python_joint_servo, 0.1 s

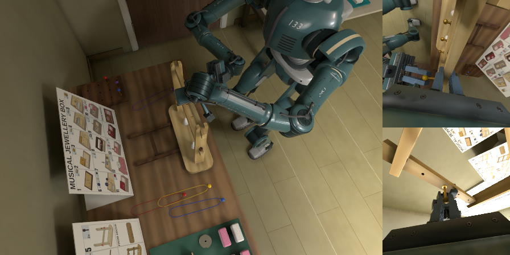R joints 61 14 -86 113 -42 -79 27, 494 67 327, 92 26 29, 9 56 -82, 12. L joints 92 26 -68 69 104 -96 -53, 548 92 327, -3 -43 -90, 99 -16 4, 14. Torso joints 366. Base. Camera 755 532 1097, -19 -39 -90, -89 46 -2
right.servo_j([1.071, 0.249, -1.501, 1.977, -0.738, -1.373, 0.463])
right.gripper.move(0.012)
left.servo_j([1.612, 0.461, -1.181, 1.197, 1.811, -1.678, -0.926])
left.gripper.move(0.014)
torso.move(0.366)
base.move(0.000, 0.000, 0.000)

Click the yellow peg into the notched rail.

right.servo_j([1.074, 0.247, -1.489, 1.958, -0.726, -1.376, 0.461])
right.gripper.move(0.000)
left.servo_j([1.590, 0.452, -1.193, 1.188, 1.814, -1.690, -0.954])
left.gripper.move(0.000)
torso.move(0.365)
